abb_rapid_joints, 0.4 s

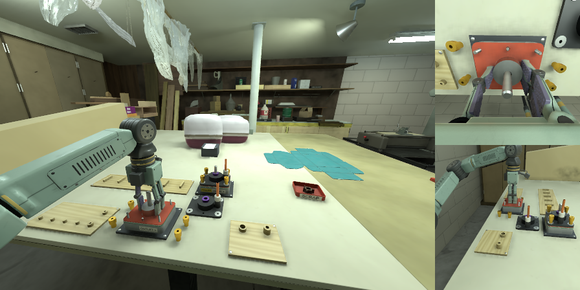R joints -56 116 70 94 62 106 -17, 689 19 60, 1 0 -100, -49 -87 0, 52. Torso joints 600. Base. Camera 240 -35 378, 89 -36 -28, -37 -93 0
MoveAbsJ [-56.0,116.2,70.1,93.6,61.7,105.7,-16.7], vmax, fine, tool0;
g_MoveTo 51.5;
Set_torso [600.5];
Set_base [0.0,0.0,0.0];

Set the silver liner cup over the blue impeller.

MoveAbsJ [-56.0,116.4,70.1,93.4,61.3,106.1,-16.6], vmax, fine, tool0;
g_MoveTo 62.7;
Set_base [0.0,-0.1,0.0];
